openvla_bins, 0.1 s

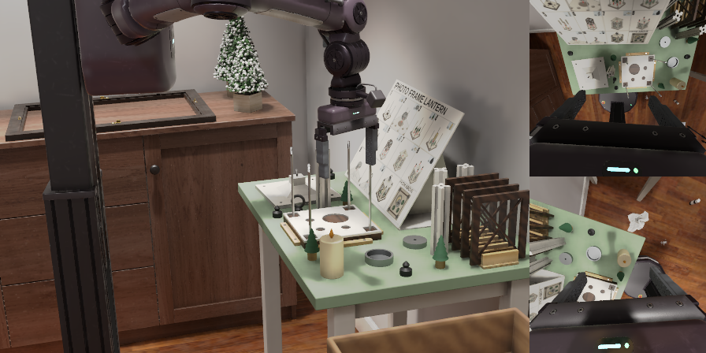R 160 -22 1485, 4 95 31, -81 22 -55, 110. L 154 -301 1778, 4 95 31, 10 31 -95, 110. Base. Camera 682, -4 -95 -31

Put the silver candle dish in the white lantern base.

127 127 128 128 128 128 255 127 128 128 128 128 128 255 133 124 130
